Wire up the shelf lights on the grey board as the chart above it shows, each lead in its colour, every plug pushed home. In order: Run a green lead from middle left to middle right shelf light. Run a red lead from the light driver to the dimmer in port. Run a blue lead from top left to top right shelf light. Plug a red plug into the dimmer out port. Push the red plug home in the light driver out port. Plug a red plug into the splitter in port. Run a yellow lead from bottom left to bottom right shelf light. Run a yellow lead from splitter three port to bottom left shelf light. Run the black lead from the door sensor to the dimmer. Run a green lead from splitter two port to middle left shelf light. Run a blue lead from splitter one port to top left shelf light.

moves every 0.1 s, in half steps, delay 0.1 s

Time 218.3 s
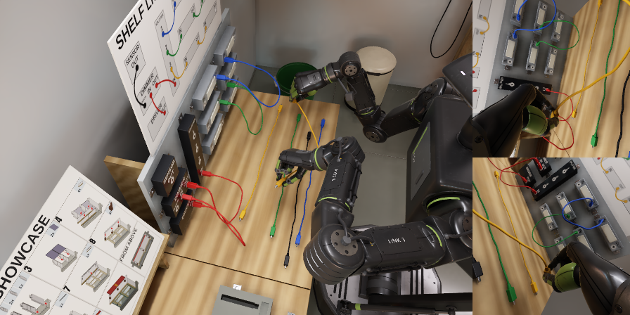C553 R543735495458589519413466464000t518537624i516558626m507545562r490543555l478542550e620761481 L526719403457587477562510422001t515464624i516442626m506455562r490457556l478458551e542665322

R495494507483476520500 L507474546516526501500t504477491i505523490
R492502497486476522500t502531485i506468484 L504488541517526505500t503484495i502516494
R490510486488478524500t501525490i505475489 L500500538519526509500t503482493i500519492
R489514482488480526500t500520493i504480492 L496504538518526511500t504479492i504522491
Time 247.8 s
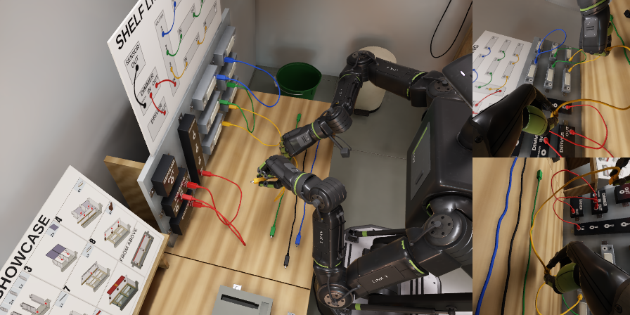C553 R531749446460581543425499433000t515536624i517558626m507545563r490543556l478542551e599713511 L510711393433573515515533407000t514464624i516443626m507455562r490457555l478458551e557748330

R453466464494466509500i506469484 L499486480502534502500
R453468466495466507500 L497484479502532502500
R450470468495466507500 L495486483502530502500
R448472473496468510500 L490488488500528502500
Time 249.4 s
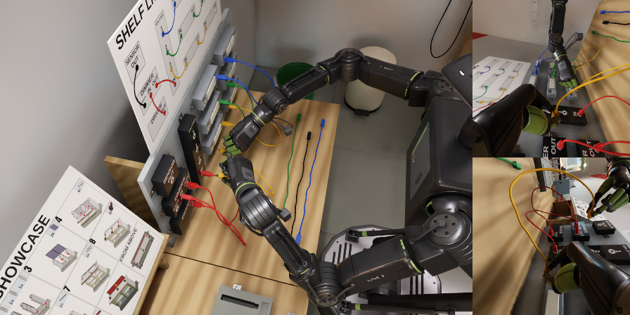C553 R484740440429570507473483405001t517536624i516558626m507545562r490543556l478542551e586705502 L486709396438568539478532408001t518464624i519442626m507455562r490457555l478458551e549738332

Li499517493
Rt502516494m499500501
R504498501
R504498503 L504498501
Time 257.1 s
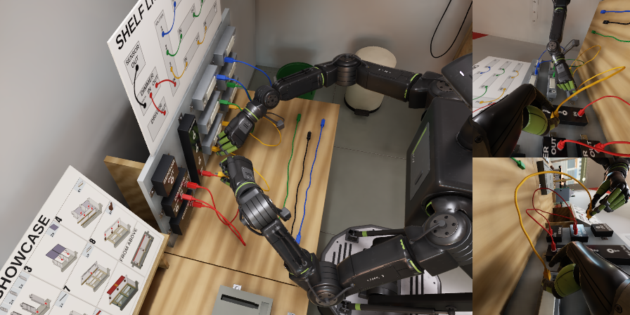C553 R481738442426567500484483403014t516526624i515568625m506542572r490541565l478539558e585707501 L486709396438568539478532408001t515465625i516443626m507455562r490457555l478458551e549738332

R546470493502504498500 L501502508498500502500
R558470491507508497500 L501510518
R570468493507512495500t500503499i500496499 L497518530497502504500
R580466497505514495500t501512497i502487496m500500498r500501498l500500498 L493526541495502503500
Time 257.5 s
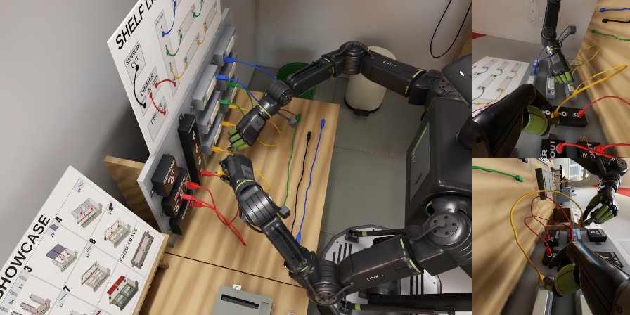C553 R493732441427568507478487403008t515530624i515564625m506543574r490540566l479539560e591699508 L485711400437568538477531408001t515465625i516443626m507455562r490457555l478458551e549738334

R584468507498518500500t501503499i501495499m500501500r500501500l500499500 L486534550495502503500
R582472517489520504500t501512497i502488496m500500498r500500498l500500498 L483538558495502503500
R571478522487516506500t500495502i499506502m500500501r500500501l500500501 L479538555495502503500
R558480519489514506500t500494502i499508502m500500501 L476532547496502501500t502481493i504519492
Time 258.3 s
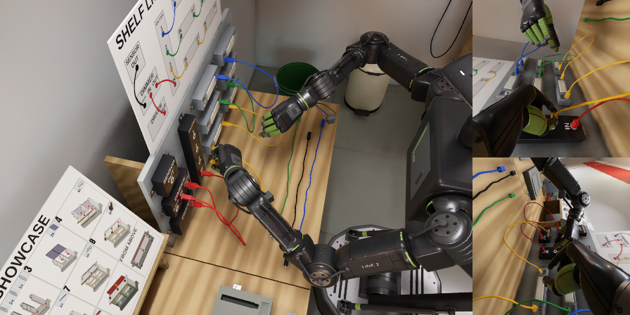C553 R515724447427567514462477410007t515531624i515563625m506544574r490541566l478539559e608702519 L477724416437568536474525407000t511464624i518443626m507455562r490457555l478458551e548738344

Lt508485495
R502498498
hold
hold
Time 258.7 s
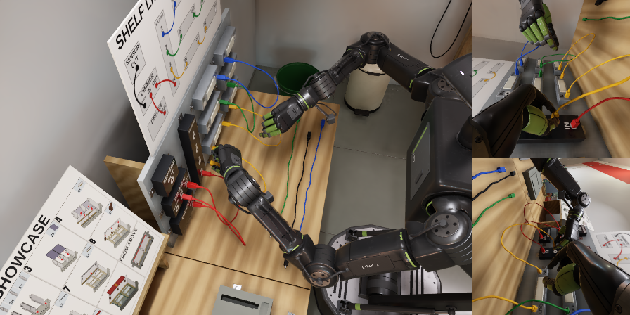C553 R515724447427567514462477410007t515531624i515563625m506544574r490541566l478539559e608702519 L477724416436568536474525407001t515465625i517443626m507455562r490457555l478458551e549738343

hold
hold
hold
hold
hold
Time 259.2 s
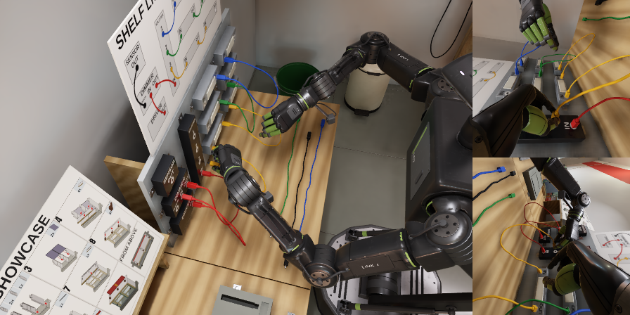C553 R515724447427567514462477410007t515531624i515563625m506544574r490541566l478539559e608702519 L477724416436568536474525407001t516465625i517443626m507455562r490457555l478458551e549738343

L500498500
L498498502500498498500
L494496501501496496500
L488496502499494496500
L483496503497492495500
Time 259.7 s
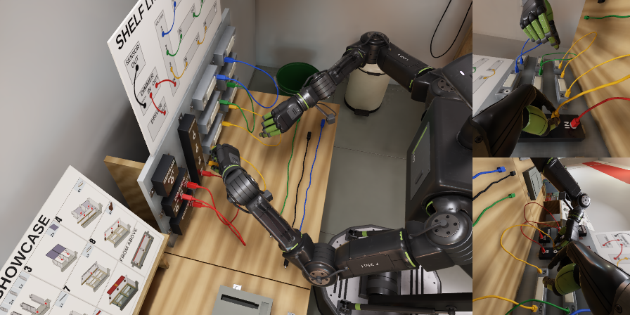C553 R515724447427567514462477410007t515531624i515563625m506544574r490541566l478539559e608702519 L475724417437570534478525406001t516465625i517443626m507455562r490457555l478458551e548737345

L485496504499492496500e488482500
L489498502501494496500e489484492
L492498501
L494498499500500500500
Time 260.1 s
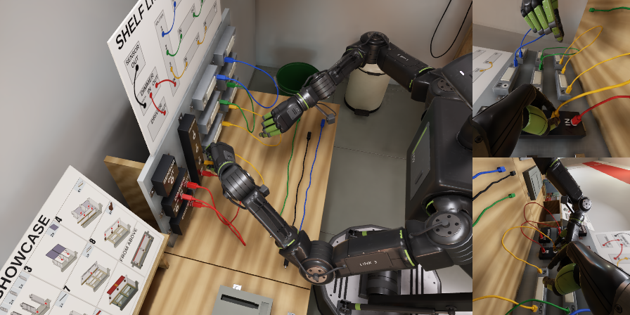C553 R515724447427567514462477410007t515531624i515563625m506544574r490541566l478539559e608702519 L472724417438572531482525405001t516465625i517443626m507455562r490457555l478458551e546734344

L494498501
L496496501500502502500
L496496499500504502500
L492498497502504502500t502480493i502518493
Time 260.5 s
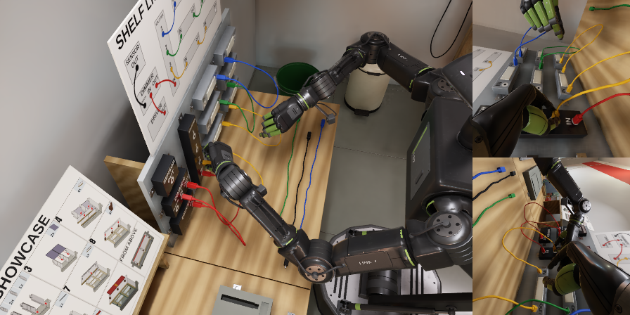C553 R515724447427567514462477410007t515531624i515563625m506544574r490541566l478539559e608702519 L471724418438572532481525405001t518466625i517443626m507455562r490457555l478458551e545733345

L492498497502504502500t501477491i502521491
L492500499500504500500t501474489i503524489
L492500499500502500500t501471487i502528486
Lt502469486i501531484
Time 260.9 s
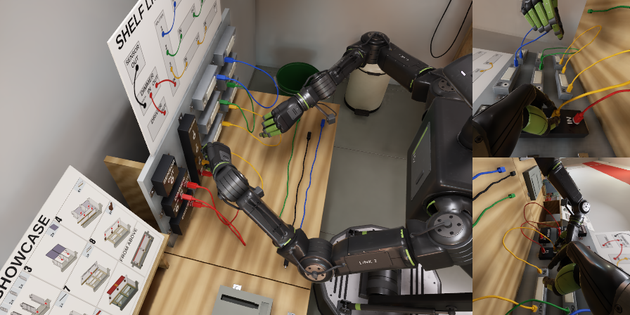C553 R515724447427567514462477410007t515531624i515563625m506544574r490541566l478539559e608702519 L470724418439571534478525406000t517464624i517443626m507455562r490457555l478458551e545732345

Lt503468485i505532483
L496500497t504468485
hold
hold
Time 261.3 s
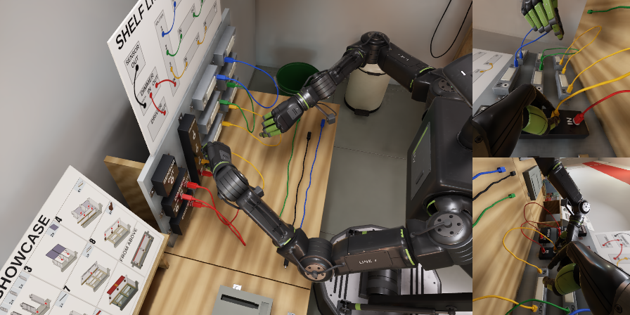C553 R515724447427567514462477410007t515531624i515563625m506544574r490541566l478539559e608702519 L470724418439571534478525406000t517464624i516443626m507455562r490457555l478458551e545732345

hold
hold
L495500495500504502500
L493502493502508502500
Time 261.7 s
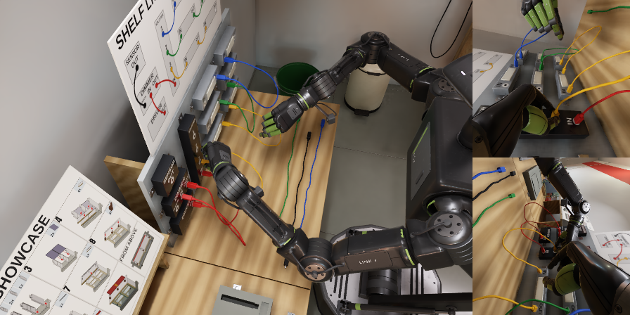C553 R515724447427567514462477410007t515531624i515563625m506544574r490541566l478539559e608702519 L470724418439571535476525406000t517464624i516443626m507455562r490457555l478458551e544732345

L491502492502508502500
L487500494500506502500
L485500495500504502500t502469485
L484500497
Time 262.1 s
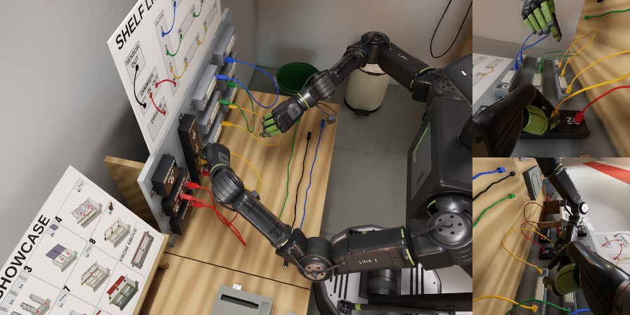C553 R515724447427567514462477410007t515531624i515563625m506544574r490541566l478539559e608702519 L470724418440570538471525408000t518464624i516443626m507455562r490457555l478458551e544730345

L482502497
L482502497
L486502498
hold
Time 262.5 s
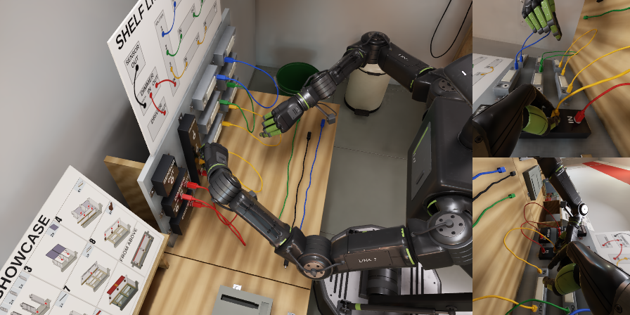C553 R515724447427567514462477410007t515531624i515563625m506544574r490541566l478539559e608702519 L469724418441570539470526408000t518464624i516443626m507455562r490457555l478458551e543729346

Lt500469486
hold
hold
hold
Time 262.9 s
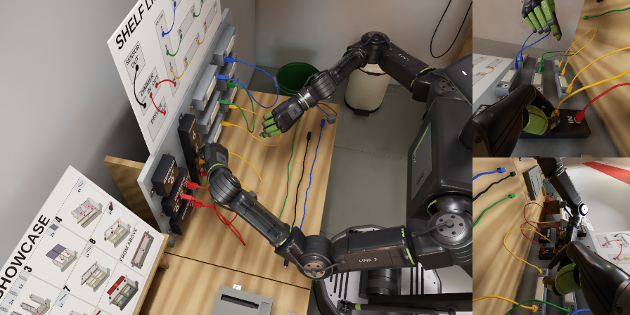C553 R515724447427567514462477410007t515531624i515563625m506544574r490541566l478539559e608702519 L469724418441570539470526408000t518464624i516443626m507455562r490457555l478458551e543729346

L492502497
L496502497
L500502498
L504502499t499476490i504525488
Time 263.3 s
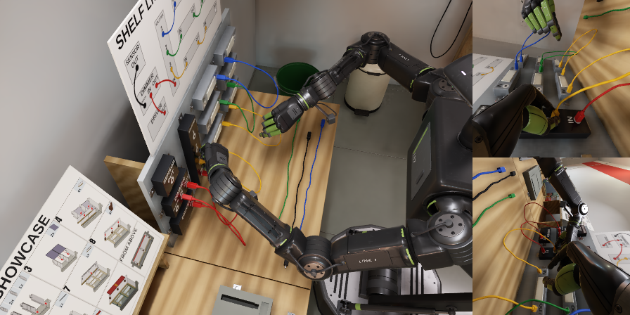C553 R515724447427567514462477410007t515531624i515563625m506544574r490541566l478539559e608702519 L469724418440570539470526408000t517464624i516443626m507455562r490457555l478458551e544730345

Lt500491497i502509497
L502500498t501501500i500499500
Lt501503500i499497500
Lt501505500i499495500
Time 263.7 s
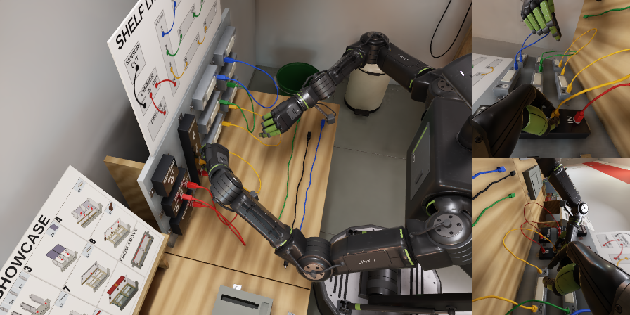C553 R515724447427567514462477410007t515531624i515563625m506544574r490541566l478539559e608702519 L469724418440570538471525408003t517466625i516441626m507455562r490457555l478458551e544731345

Lt500510500i499490499m500501505r500502504l500500503
Lt499508500m500501504r500501503l501502505
Lt498504500i499495500m500501508r500502507l501503506
Li499499500m499500506r500501504l500501503
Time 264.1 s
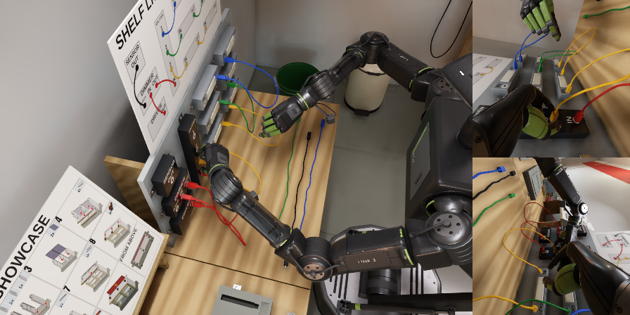C553 R515724447427567514462477410007t515531624i515563625m506544574r490541566l478539559e608702519 L469724418440570538471525408016t516475625i515432625m507456567r490459559l478459555e544731345

Lm499500506l500500502
L503496496m500501503r500500502l500500502
L507492495i500501500m500500502r500500502
L515488492m500500502r500500502
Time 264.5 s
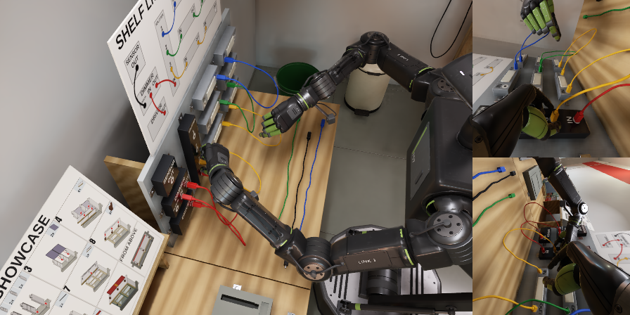C553 R515724447427567514462477410007t515531624i515563625m506544574r490541566l478539559e608702519 L469724418440570538471525408015t515474625i515432625m506457573r490460563l478460557e544731345

R502496498 L526482488500498500500r500500502l501500501
R502494498502502500500 L535476481500496500500t499495500i500505500r500500502l501501501
R505490497504508499500 L546474479500490502500t500491498i501508498m500500499r500500501
R507484497506514499500 L556476479500482502500t500496500i500504500m500500501r500500501l500501501
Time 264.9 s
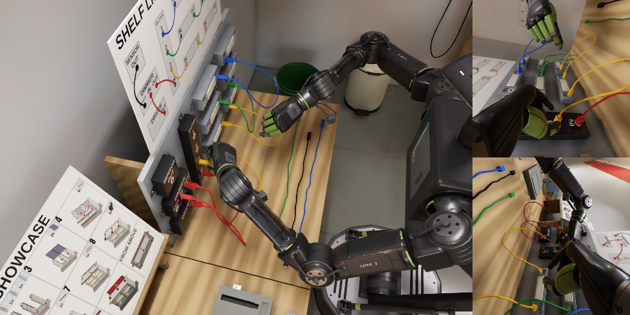C553 R515724447427567517460479411007t515531624i515563625m506544574r490541566l478539559e608702518 L477719414438570536474525407009t515470624i515436625m506457574r490460565l479461559e546734340

R509478497509520497500 L564482480500472502500t501490497i501510497m500500499r500500499l500500499
R509474497511524498500 L570484481500466502500t500503501i500498501m500500501r500500501l500500501
R509472497512526498500 L574484479499466504500t501490497i502509497m500500499r500500499l500500499
R511472498513526496500e461474478 L574484479499464504500t499505502i499495502m500500501r500500501l500500501e519526505
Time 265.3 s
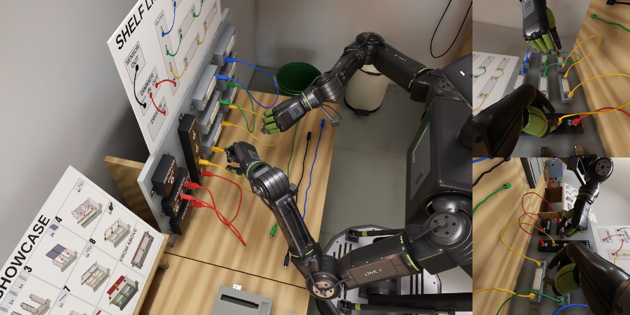C553 R517719447432566531447485417007t515531624i515563625m506544574r490541566l478539559e604700516 L490716410431569522493524403002t515466623i516440624m506457574r490460566l479461559e550740337

R511472498511526496500e459470475 L570484481500464502500e516522517
R511476498509528495500t500498500i500502500 L566486478500464502500t499508502i498492502
R511490494505528493500 L548490467500464502500
R512506488502528490500 L527496456500464502500
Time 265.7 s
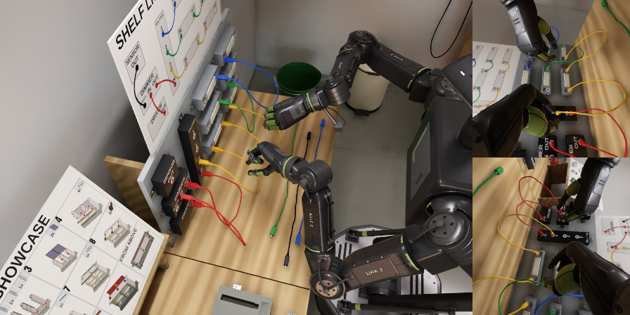C553 R520715448444566551429494430009t515530624i515564625m506544574r490541566l478539559e593694509 L505713404426567500522524406009t515470625i515436626m506457575r490460566l478461560e554745339

R515522484496528487500 L503502442502464502500
R517536484492530485500 L487508431502466502500
R518542487492530485500 L481510428502466502500
R522540491492530489500 L483514430500466502500
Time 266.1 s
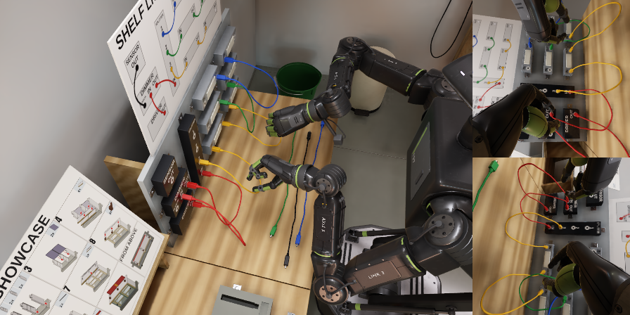C553 R523722445464573558414499448010t514529624i515564625m506544574r490541566l478539559e585696502 L504715389427566481546526415009t515471625i515436626m506457575r490460566l478461560e556747334

R528536504495532495500 L490518436498466502500
R535532520500532502500 L497524441494466499500
R540528529505532507500 L505528446492468499500
R543528535507534507500e499510496 L507532446490468498500
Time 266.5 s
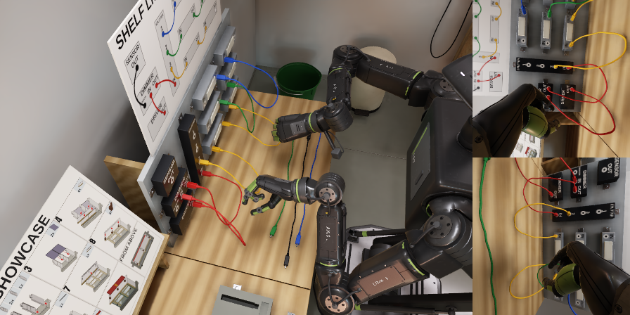C553 R530729448478574563405499468010t514529624i515565625m506544574r490541566l478539559e583700499 L502720376433565463564524427009t515471625i515436626m506457575r490460566l478461560e559749330

R543528535507534507500e498494498 L507534444490468498500
R541526533507534509500e493458495 L507534444492470499500
R541526533507534509500e488416488 L507534446492470499500
R541526535507534509500e484398475 L507534446490468498500
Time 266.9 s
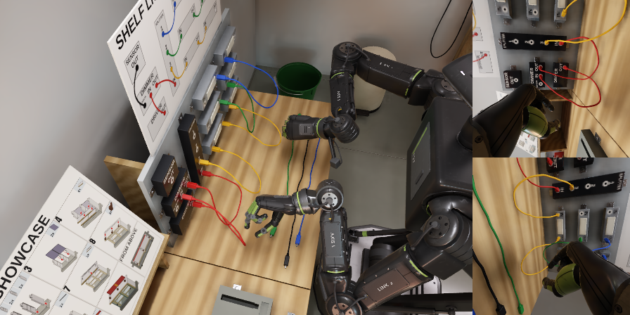C553 R539736456490570571400493493010t515529624i515565625m506544574r490541566l478539559e582697499 L504727363445563445580519443009t515471625i515436626m506457575r490460566l478461560e563752325

R541526535507534507500e483410467 L508534449490468498500
R541526533505530505500e485436465 L513536456492472497500e524514492
R536528528500524500500e493470481 L533540473497476491500e535532520
R531528521497518495500e499488494 L552542494502480488500e547544548
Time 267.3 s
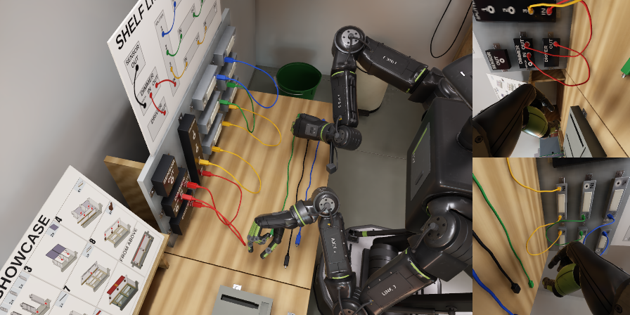C553 R549742465505566575402488518010t515529624i515565625m506544574r490541566l478539559e579677493 L509737351463561430592513463009t515471625i515436626m506457575r490460566l478461560e570756323

R530530517493510491500e504490501 L568548515505484485500e564552571
R526528512492506489500e506486503 L577550526507486483500e568546572
R520532511492504489500e504490503 L571550527509488483500e559532550
R513534508491502491500e503502505 L555550521508490487500e554524531
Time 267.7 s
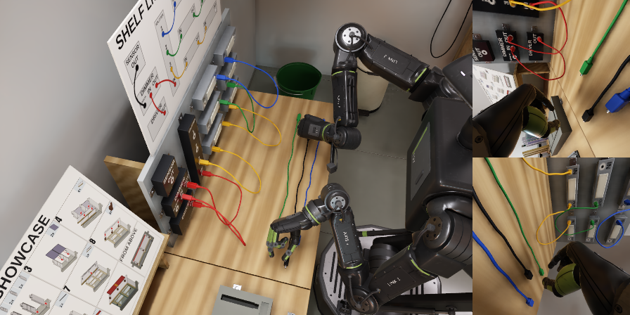C553 R555750469515569571403497524010t515529624i515565625m506544574r490541566l478539559e580675493 L524749356478568430596503473009t515471625i515436626m506457575r490460566l478461560e584766336

R505530505495502495500 L534540514503494492500e540516515
R502522502498502498500 L515528508501498496500
R502512500 L504514503
hold
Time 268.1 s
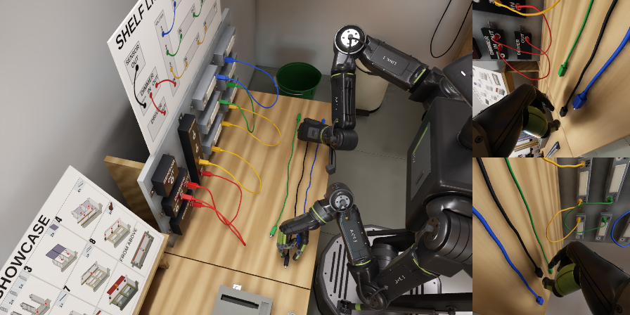C553 R556755469518570569403500525010t515529624i515565625m506544574r490541566l478539559e579678493 L529756358483570430597500476009t515471625i515436626m506457575r490460566l478461560e590769338

R502498498
hold
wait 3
R500496498
hold
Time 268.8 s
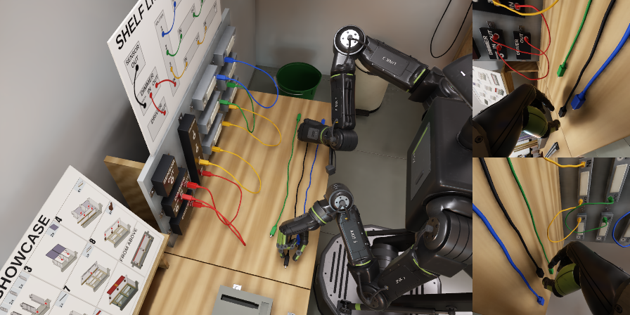C553 R556755469518570569403500525010t515529624i515565625m506544574r490541566l478539559e579678493 L529756358483570430597500476009t515471625i515436626m506457575r490460566l478461560e590769337

hold
hold
R502504502498496498500 L500502502502502498500
R503510507498492498500 L497506506
R505514507500492498500 L499510506500504498500
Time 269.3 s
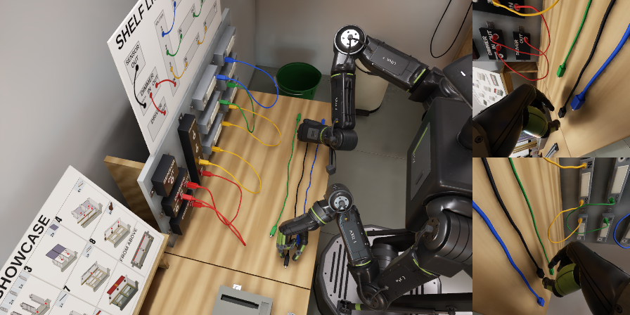C553 R556756470516571569402501522010t515529624i515565625m506544574r490541566l478539559e580678494 L528757358483571431597499475009t515471625i515436626m506457575r490460566l478461560e590769338

R503516505500494498500 L499512506500504498500
R501516504500496500500 L500514502
R502516502 L500514500
R502512498 L502512498
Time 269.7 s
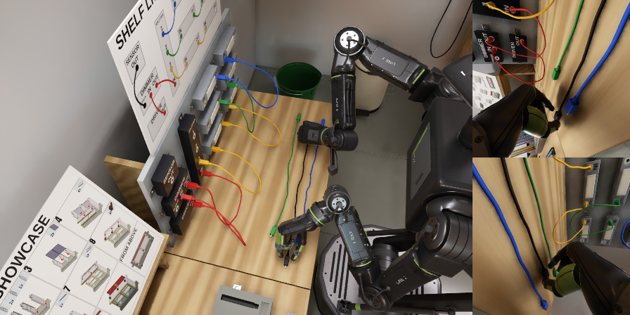C553 R556760471515571569402502519010t515529624i515565625m506544574r490541566l478539559e580680495 L528760359483571432596498474009t515471625i515436626m506457575r490460566l478461560e592769337

R502508498 L502508498
hold
hold
Rt500505500i500496500 Lt501493500i501506500
hold
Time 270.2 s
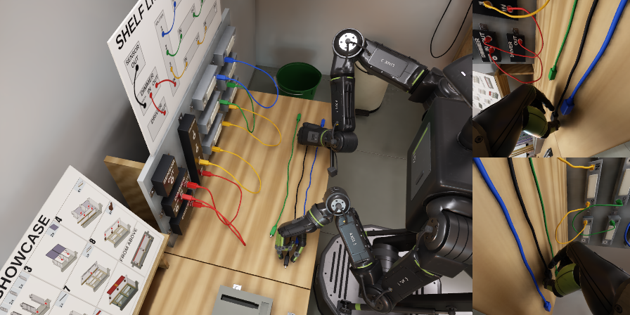C553 R556761471515571569402501519010t515529624i515564625m506544574r490541566l478539559e580681494 L528761359483571432596498474009t515471625i515436626m506457575r490460566l478461560e593769336

Rt500505500 Lt500493500i501506500
Rt501505500i501494500 L502500500t500494500i501507500
Ri501494500 Lt500494498i501508498
Rt500504500i501493500 Lt502482493i503519492m500500497r500500498l501500498
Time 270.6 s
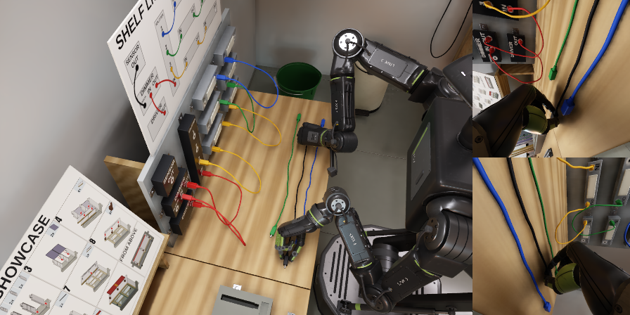C553 R556761471514571569402501519003t515535624i515562626m506544574r490541566l478539559e580681494 L528761359482571432596499474001t515465625i515440627m506457575r490460566l478461560e593769336

Rt500501500i501496499 Lt504471486i506529485r500500497l501500497
Rt501512496i503485495m500500499r500500499l501500499 Lt504468484i506531483m500500497
Rt503524490i505474488m500500497r500500497l501500497 Li507532484m500500497r500500497l501500497
Rt504531484i507467483 Lm500500497r500500497
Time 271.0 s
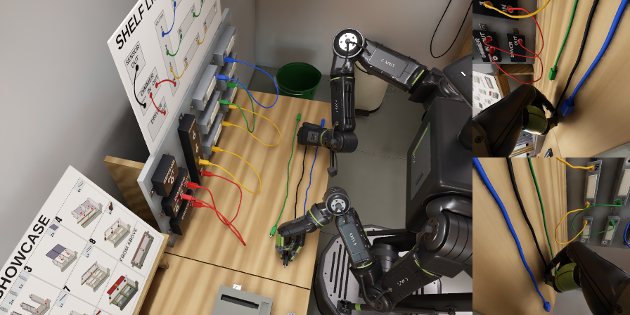C553 R555761471514570570402501519000t515537624i516560626m506544574r490541565l479539559e580681494 L528761359482571432596499474000t515463624i516441626m506456572r490460563l479461557e593769336

Rt504530485m500500497r500500497 Lm500500497l501500498
Rt504530485i507467483m500500497r500500497l501500498 Lm500500497r500500497l500500498
Rm500500497l501501498
Rm500500497r500500497l500501498 Lt504470486m500500497r500499497l500500498
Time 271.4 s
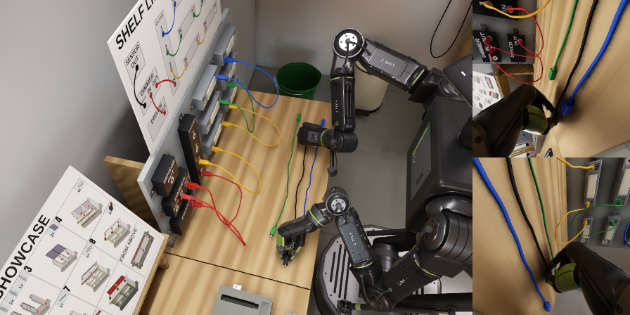C553 R556761471514570569402501519000t515538624i516559626m507544569r490540561l479540555e580681494 L528761359482571432596499474000t515462624i516441626m507456567r490460559l479461554e593769336

Rm500500497r500500497l500500498
L500498500m500500497r500499498l500499498
R502492498m500500497r500501497l500501498 L500490502502502500500
R498480498498502500500 L495478503t504473488i506529486m500499497r499499498
R488460496497502504500t503527488i506470486m500500497l500501498 L487456508503504505500t502480492i504522491l500499499
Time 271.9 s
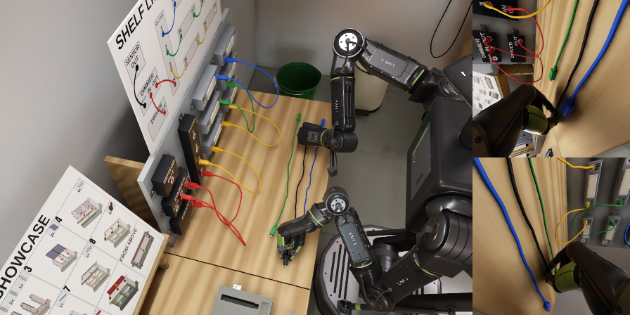C553 R556760471515571569402502519000t515538624i516559626m507544566r490541558l479540553e580680495 L528760359482571432596499473000t515463624i516442626m507456564r491459557l479460552e592769337

R480444489499502508500t502519493i504478491m500500497r499501498l500501498e506462499 L478440513505508509500t502486495i503516494
R473436479498496514500t501513495i503483494m500501498e506456491 L466434513508514511500r500498499l500499499
R467434468497490518500r499501499 L458438509510522512500l500499499
R466442460497480518500r500502500 L457448503509528508500
